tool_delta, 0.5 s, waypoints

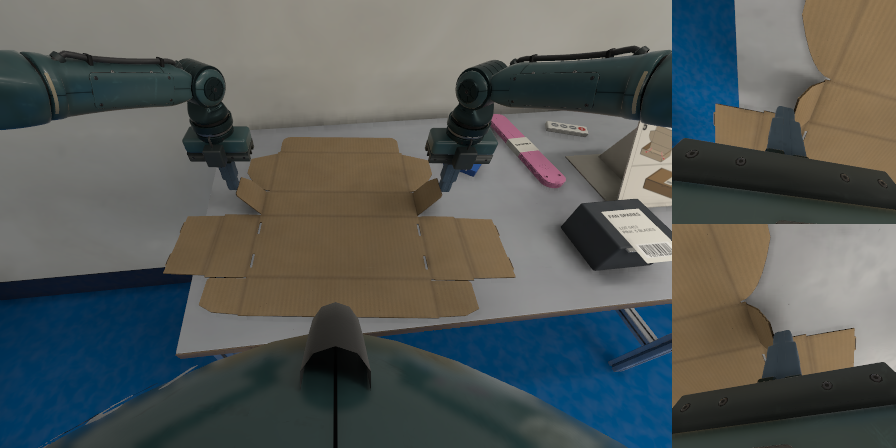R 226 431 471, 0 100 1, 100 0 -2, 0. L -215 432 478, -1 100 1, 100 1 1, 0. Base. Head 0 50. Camera 499, 0 76 65, 100 0 0

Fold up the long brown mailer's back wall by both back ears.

R498430519501499499501 L499571518498499501500 B500500500
